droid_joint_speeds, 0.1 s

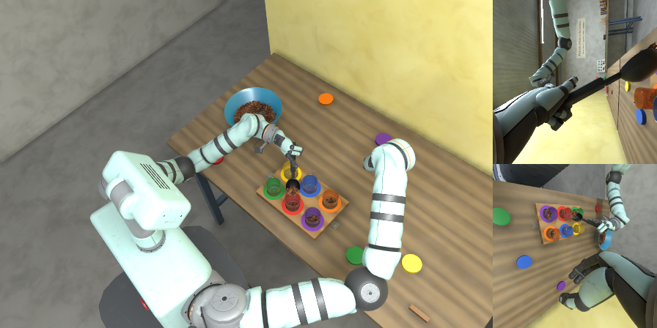R joints 82 54 -41 77 120 -104 -50, 618 -216 328, 61 -20 -77, -23 88 -41, 26, tips 13 20 104, 17 59 105, 4 59 105. L joints 39 20 -11 88 114 -65 -82, 568 36 195, 61 -62 -49, 32 76 -57, 0, tips 55 -80 67, 19 -34 51, 4 -35 46. Torso joints 267. Base. Camera 58 -500 1292, 26 49 -83, 76 -63 -13

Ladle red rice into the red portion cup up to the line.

[0.00, 0.00, 0.00, -0.01, 0.00, 0.00, -0.01, 0.68, 0.000, 0.000, 0.000, 0.000, 0.000, 0.000, 0.000, 0.000, 0.000, 0.03, 0.12, -0.29, 0.55, -0.74, 0.09, 0.17, 1.00, 0.000, 0.000, 0.000, 0.000, 0.000, 0.000, 0.000, 0.000, 0.000, 0.000, 0.000, 0.000, 0.00]
